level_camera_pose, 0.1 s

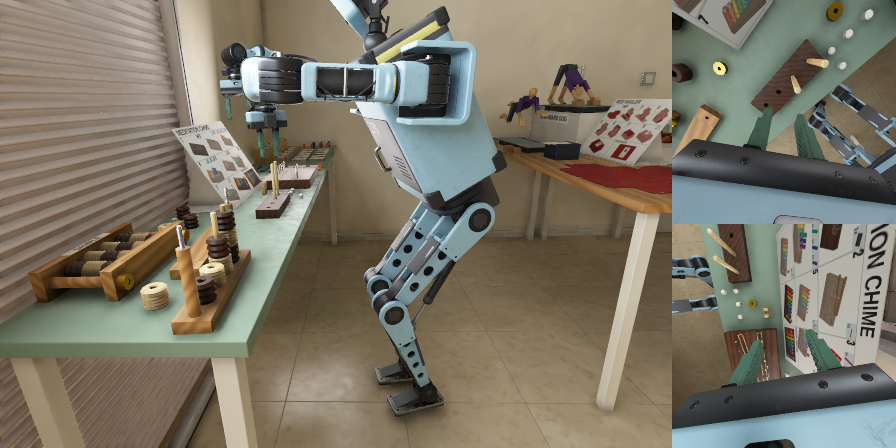R -350 42 1407, 2 98 -20, -100 0 -9, 60. L -209 146 1151, 0 100 0, 88 1 47, 32. Base. Camera 1109, -1 32 95, 100 5 0
R412510602502598480400500491060 L448537538500600500588501547032 B500500500

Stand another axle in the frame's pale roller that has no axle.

B501481509
